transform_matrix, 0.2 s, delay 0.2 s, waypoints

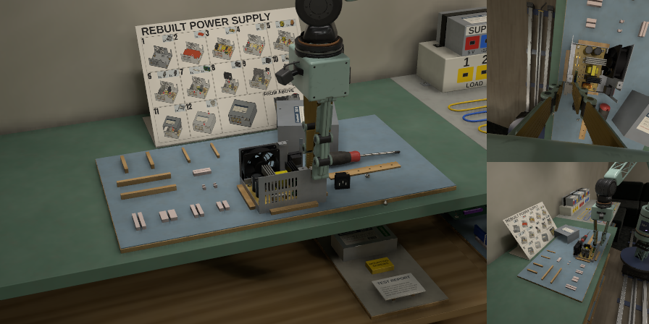R 964 78 102, 0 0 -100, 48 -88 0, 28. Base. Camera 802 1435 816, 20 -86 -46, -98 -21 -3
matrix: 0.879 0.477 0.002 0.964 0.477 -0.879 0.003 0.078 0.003 -0.002 -1.000 0.102; gripper: 0.028
base: 0.000 0.000 0.000

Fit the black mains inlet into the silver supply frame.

matrix: 0.879 0.477 0.003 0.959 0.477 -0.879 0.003 0.072 0.004 -0.001 -1.000 0.126
